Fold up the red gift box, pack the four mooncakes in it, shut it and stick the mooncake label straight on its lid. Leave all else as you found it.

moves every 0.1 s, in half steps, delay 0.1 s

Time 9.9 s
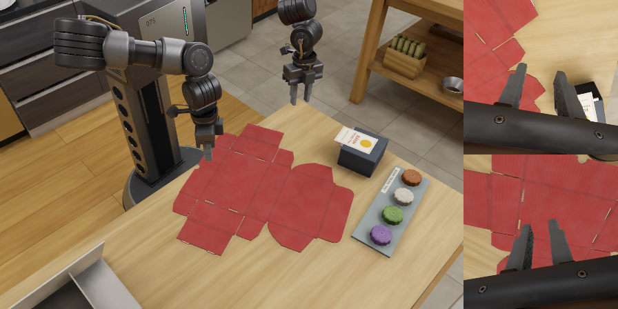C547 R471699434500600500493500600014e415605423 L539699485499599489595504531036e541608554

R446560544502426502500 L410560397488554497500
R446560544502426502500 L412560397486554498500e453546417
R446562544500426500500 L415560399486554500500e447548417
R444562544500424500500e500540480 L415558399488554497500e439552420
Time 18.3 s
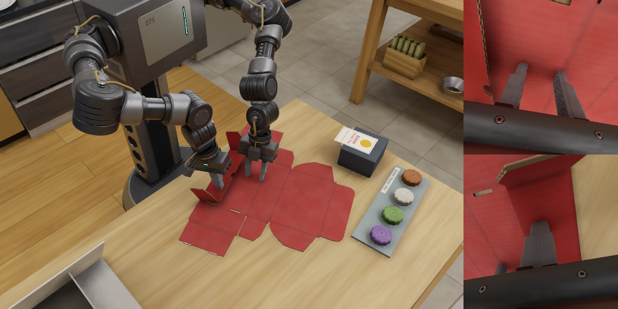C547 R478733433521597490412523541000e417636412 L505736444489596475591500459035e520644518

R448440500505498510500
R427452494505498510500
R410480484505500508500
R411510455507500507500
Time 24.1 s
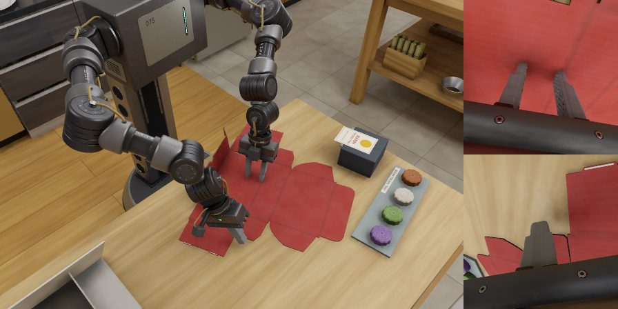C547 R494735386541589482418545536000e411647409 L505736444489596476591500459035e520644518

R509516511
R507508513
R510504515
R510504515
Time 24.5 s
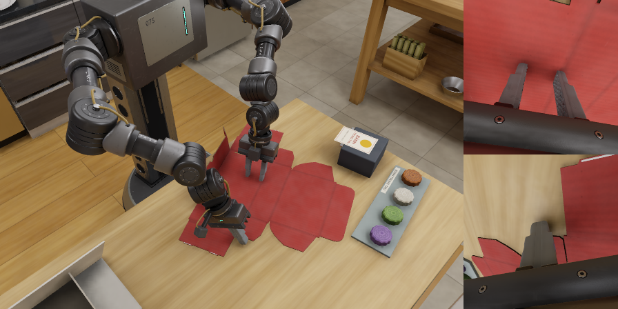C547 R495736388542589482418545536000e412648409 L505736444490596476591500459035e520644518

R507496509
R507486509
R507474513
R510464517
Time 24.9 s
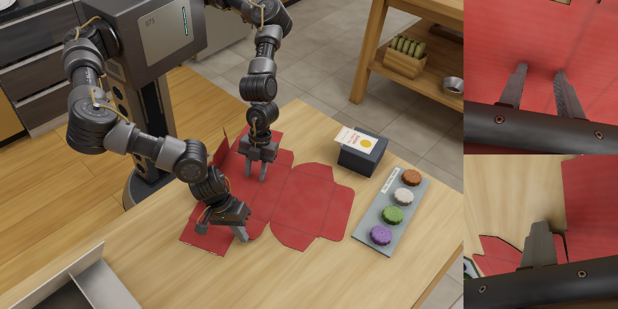C547 R496734389541589481418545536000e412646409 L505736444490597476591500459035e520644518

R515458529
R515458531
R504480502
R488510467e492500497
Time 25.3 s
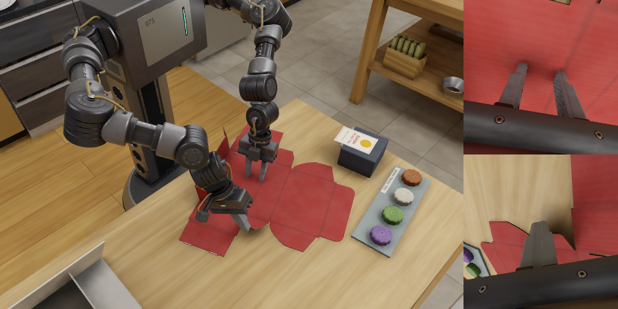C547 R497726392541589480418546536000e412642410 L505736444490597476591500459035e520644518

R486546459e489522495
R493564477
R502556504506500497500
R512522519512500495500
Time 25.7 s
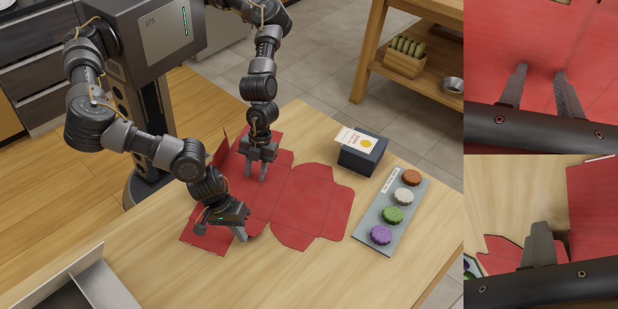C547 R495734387541589482418545536000e411645409 L505736444490596476591500459035e520644518

R513482525519500492500
R515456531525500489500
R521448544529498489500
R526454556529498489500
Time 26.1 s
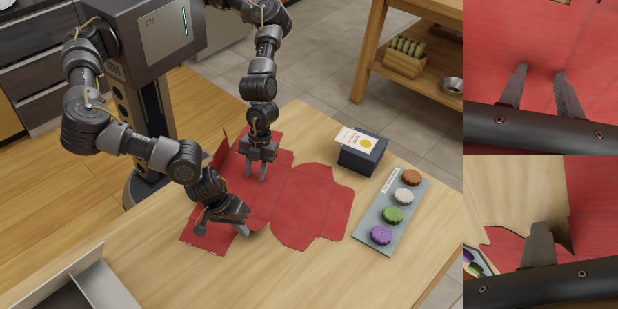C547 R497728393548588495422545543000e408646408 L505736444490597476591500459035e520644518

R528468559527500489500
R531484561525500489500
R528502559517500492500e506508501
R528514557
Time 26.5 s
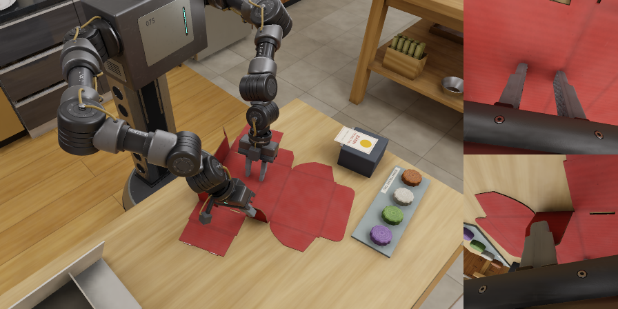C547 R502724403553584508424543549000e407646408 L505736444489596476591500459035e520644518

R524528552
R521540544
R516550533
R512550521
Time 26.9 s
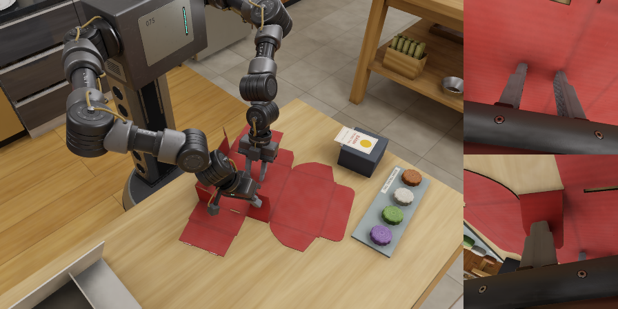C547 R506729413554584509425543550000e410649409 L505736444489596476591500459035e520644518

R507536509
R500516504500498502500
R485500512503496510500
R468494524506494519500
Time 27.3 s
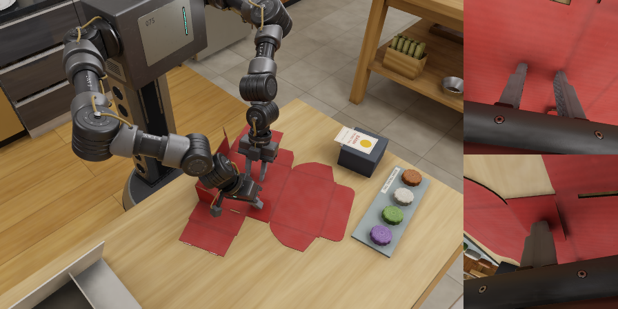C547 R507734415554584509424543550000e412653409 L505736444489596476591500459035e520644518

R444484540507490531500
R429474550508488541500 L496520502
R423480553511486545500e523444512 L498500500
R425492548511486543500 L500474502
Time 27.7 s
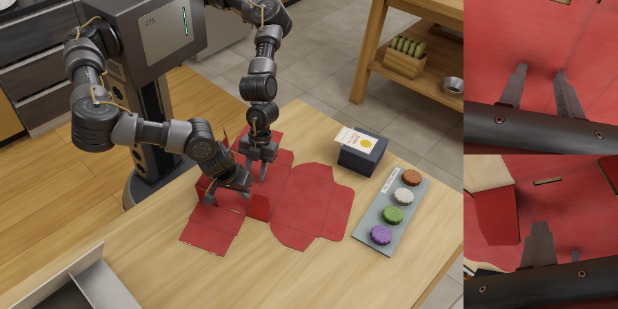C547 R496730424534593517414523546000e414646410 L505736444490596476591500459035e520644518

R434500539508488535500 L511448511503512494500
R447498534505492528500 L525432525504528483500
R468498522504496516500 L535454545509546475500
L546484555513560468500e499458508
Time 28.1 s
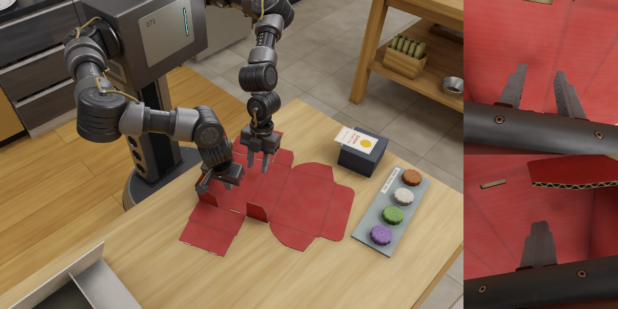C547 R484730432511597523409501540000e418640412 L508726448495598481583493444036e520633520

L553504561514568466500e505474510
L553508561514570466500e511480513
L551506563514568464500e516486514
L551504565514570464500e516482516
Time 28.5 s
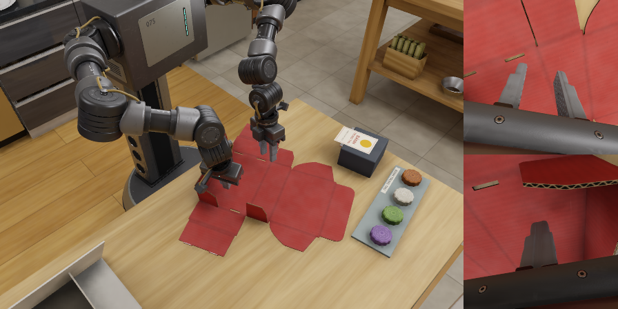C547 R484730431510597524408500540000e418640412 L517727459508599488551486415036e521630521

L551504563514570464500e518482518
L551506561514570464500e520482522
L549508561514568464500e527490525
L551508563514568464500e540504532
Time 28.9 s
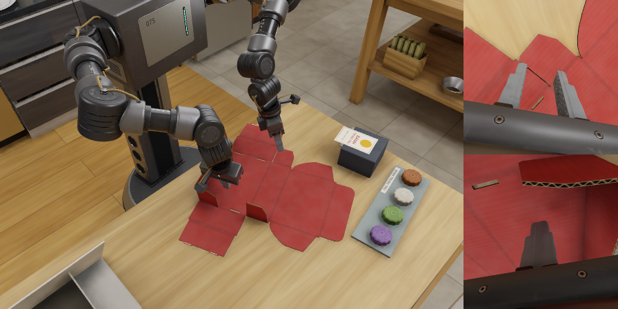C547 R484730432511597524408500540000e418640412 L528728472529595488497488401036e527626527

L546504557512562466500e542508534
L539504548511554473500e533504529
L524504532508534483500
hold
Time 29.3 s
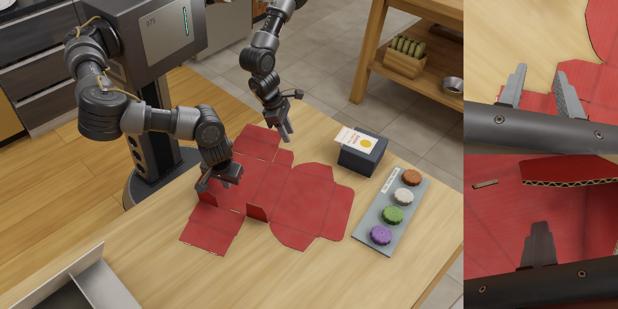C547 R484730432511597524408500540000e418640412 L536729482541589482461499408036e533626532

hold
hold
L500500500
hold
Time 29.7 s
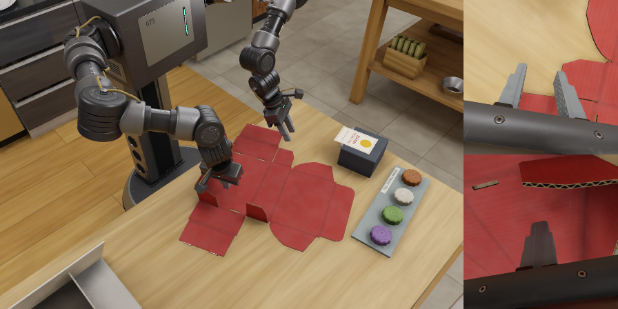C547 R484730432511597524408500540000e418640412 L536729482541589482460500408036e533626532

hold
R498498502
hold
R498498502
hold
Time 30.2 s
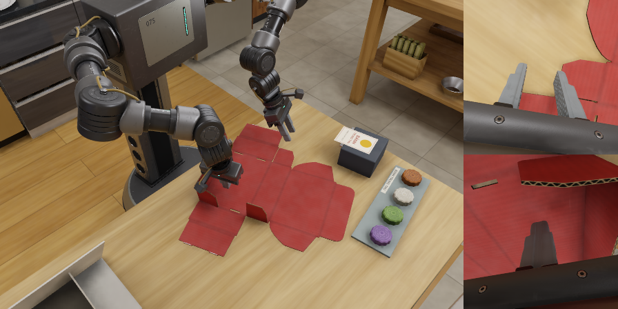C547 R483730432511597524408500540000e418640412 L536729482541589482460500408036e533626532

hold
R500500500500500500540
R500500500500500500540
R500500500500500500540
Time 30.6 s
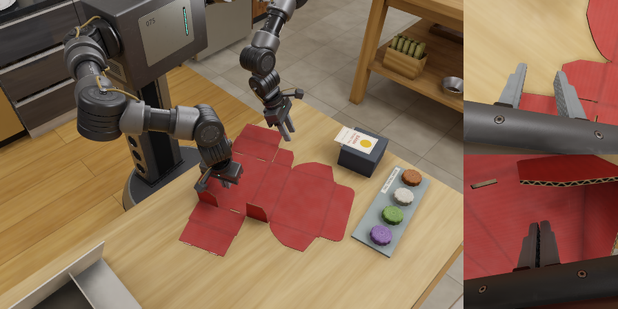C547 R483730432511597524408500540009e418640412 L536729482541589482460500408036e533626532

R500500500500500500534
hold
hold
hold
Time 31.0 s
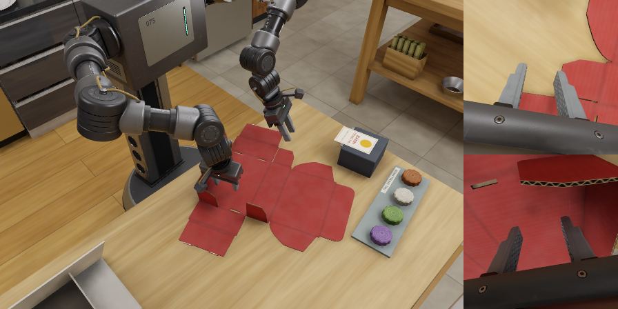C547 R483730432511597524408500540051e418640412 L536729482541589482460500408036e533626532

R500504502
R500512502
R500520502 L500516500
R500522500 L500536498e505536493
R500522500 L497544494e507550491
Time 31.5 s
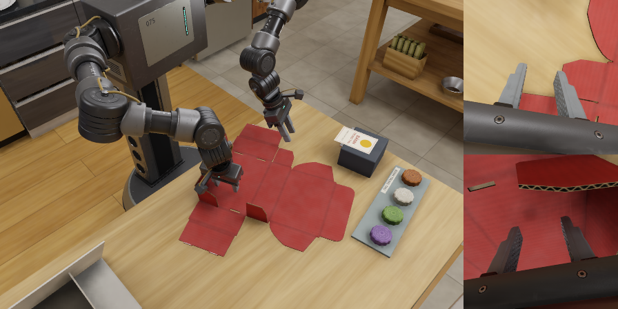C547 R483732432511597524408500540051e419641412 L536731482541589482460500408036e533627532

R500520500 L497534490e505546491
R500516500 L495518488e501526494
R498516500 L495506487e495516490
R500516500 L492500485e491508489
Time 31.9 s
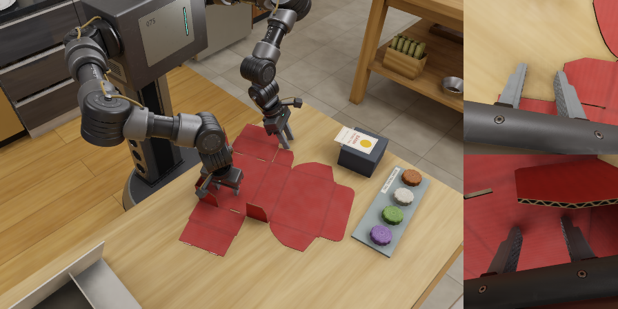C547 R483736432511597524408500540051e419644412 L536736480541589482460500408035e534635530

R500520500 L492500481e489502489
R500522502 L492494481
R500522502 L490486483
L490476481
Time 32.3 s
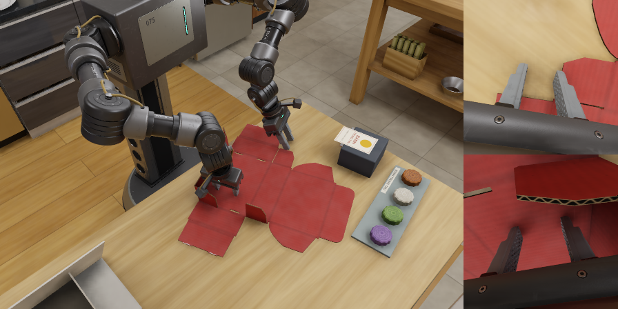C547 R483736432511597523409500541051e419644412 L536735479542589483461501408034e532635529

L488466479
R500522502502498500500 L485458469
L480452462
L490470483
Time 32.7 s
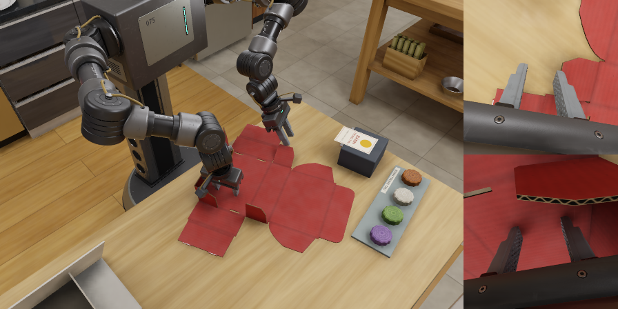C547 R483736432510597523409500541051e420644412 L535728477542589483461501408034e531631529

L506498519
L514538537
L513562525
L502558500
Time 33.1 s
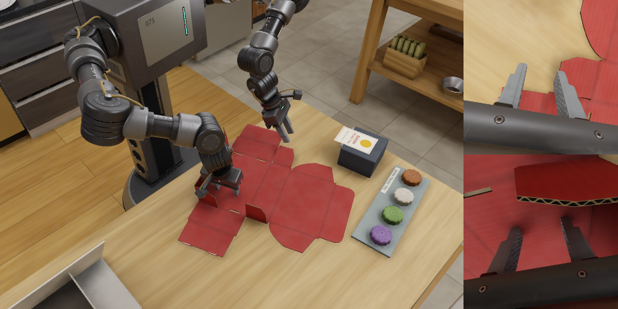C547 R483736432511597523409500541051e419644412 L535731480541589482460500408036e534632531

L494532481
L491492475
R500522502 L491460471
R500522502 L485446457e472458487
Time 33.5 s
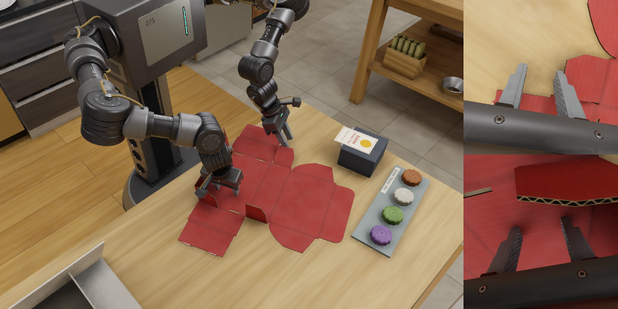C547 R483736432511597523409500541051e420644412 L534731478542589482460500408035e533633529

L480446448
L475460434
L470476425
L472494427
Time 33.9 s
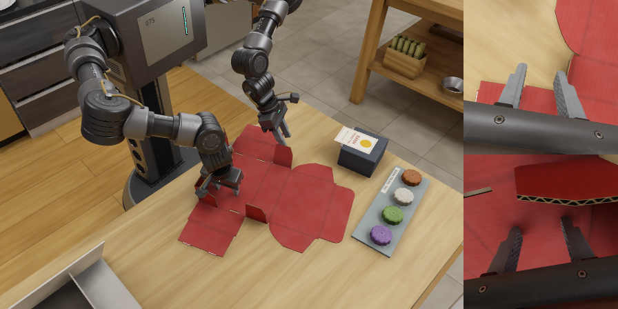C547 R483736432511597523409500541051e420644412 L530723469541589482460500408036e527628526

L475508432
L478524442
L481536450
L486546461e475554475
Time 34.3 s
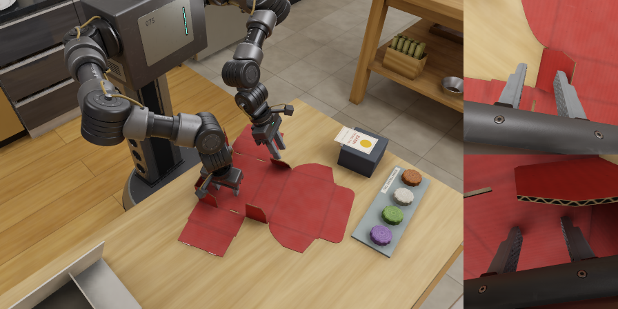C547 R483736432511597523409500541051e420644412 L525725457541589482460500408036e517632518

L491550471e484556482
L496540482
hold
L504492496500500504500
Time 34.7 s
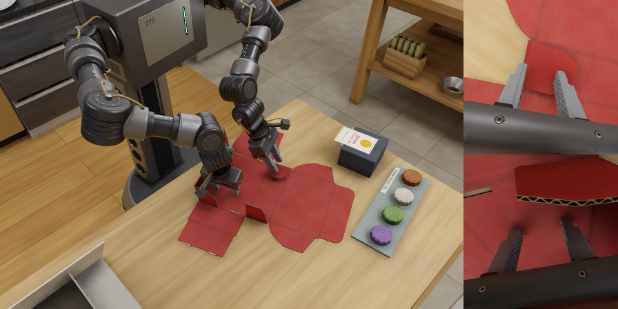C547 R483736432511597524409500541051e420644412 L523733452541589482460500408036e513642514

L508470497503500510500
L516446498508500517500
L522426500511500523500
L523434512508500519500e523448524
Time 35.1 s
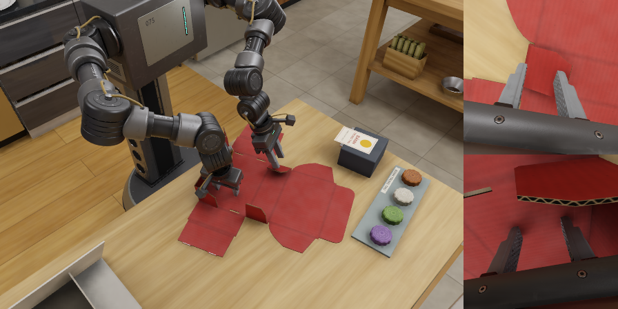C547 R483736432511597524409500541051e420644412 L525723452533593486460500408036e515636516

L523466530e533458531
L517508530
L512532515
L504534500
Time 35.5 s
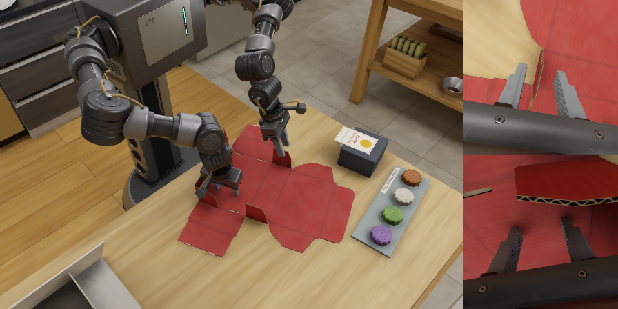C547 R483736432511597523409500541051e420644412 L528720457529595487460499408036e520631520

hold
L502506496
hold
hold
hold
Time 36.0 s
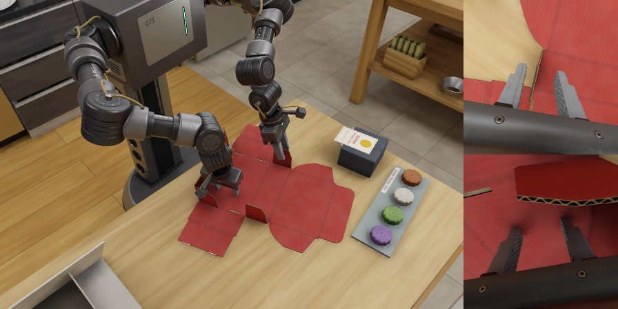C547 R483736432511597523409500541051e420644412 L528723456529595487460500408036e520634520

hold
L504504496
hold
L504506496
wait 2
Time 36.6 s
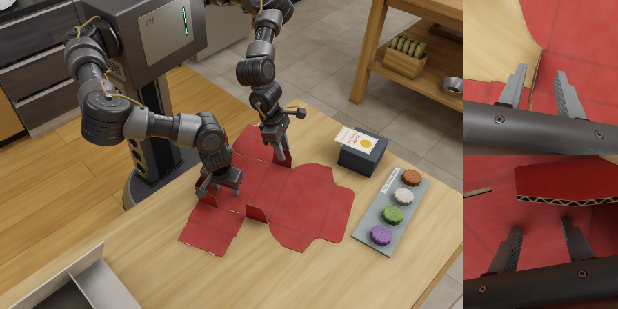C547 R483736432511597523409500541051e420644412 L528724456529595487460500408036e520634519

hold
L504502498500500502497
hold
hold
L502502498502500500497
